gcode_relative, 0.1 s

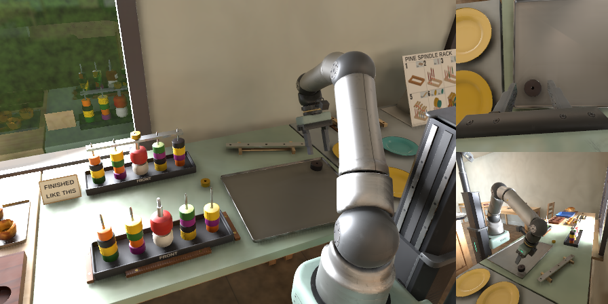R -200 -486 80, 0 50 -87, 100 0 0, 55. Base. Camera 467 358 718, -31 -79 -53, -93 36 1

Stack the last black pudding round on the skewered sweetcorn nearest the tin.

G91 G1 X-0.2 Y0.0 Z-5.0
